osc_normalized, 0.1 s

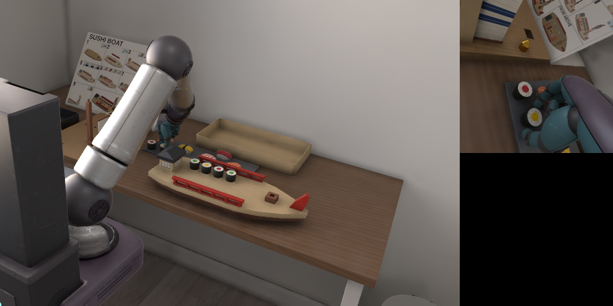R 598 163 30, 0 0 -100, 65 76 0, 22, tips 15 21 125, 15 73 125, 6 43 74, -10 40 66, -21 39 60. Base. Camera -534 -589 721, 81 37 -46, 46 -88 10

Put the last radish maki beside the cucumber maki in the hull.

[0.000, 0.000, 0.000, 0.000, 0.000, 0.000, 0.69, 0.000, 0.018, 0.000, 0.000, -0.013, 0.000, 0.000, 0.000, 0.000, 0.000, 0.000, 0.000, 0.000, 0.000, 0.000, 0.000, 0.000, 0.000]
